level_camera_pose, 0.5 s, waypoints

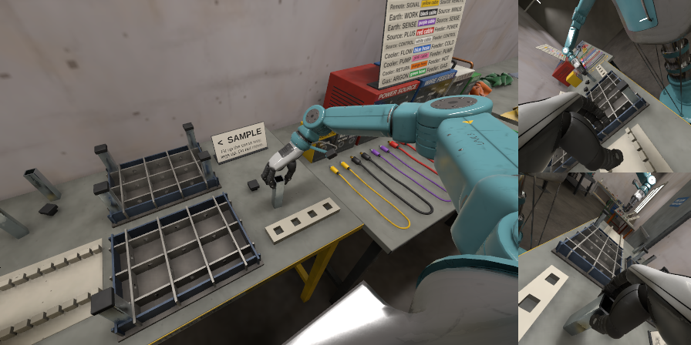R 62 500 469, -4 100 -1, -94 -4 -33, 25, tips 15 27 124, 21 66 125, 4 67 125. L -488 387 117, 0 100 0, -86 0 -51, 46, tips 15 -16 124, 21 -77 125, 4 -77 126. Base. Head -31 44. Camera 613, 0 70 72, 100 0 0
R515625367496600499406496467025t500500500i500500500m500500500 L378597279500600500414500449046t500500500i500500500m500500500 B500500500 E500500

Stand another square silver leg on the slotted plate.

R513619367497600500406498466010t502521494i499484495m500491497 Li500501500 E501500
